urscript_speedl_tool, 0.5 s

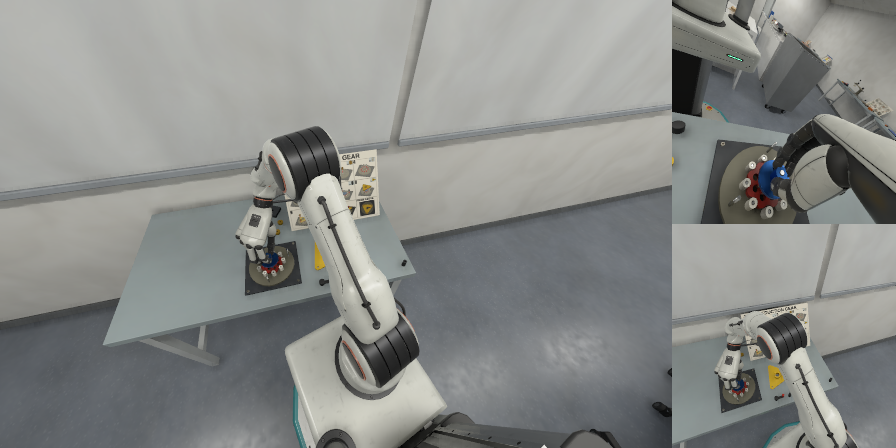R -254 719 445, -2 100 -6, -32 -6 -95, 11, tips 22 50 176, 34 83 178, 9 82 177, -14 61 80, -31 59 73. Camera 804, 0 77 64, 100 0 0

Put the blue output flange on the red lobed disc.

speedl(in_tool([0.002, -0.002, 0.027, 0.00, 0.00, 0.00]), a=5)
rq_move(255)
set_thumb([0.000, 0.000, 0.000])
set_index([0.000, 0.000, 0.000])
set_middle([0.000, 0.000, 0.000])
set_ring([0.000, 0.000, 0.000])
set_little([0.000, 0.000, 0.000])
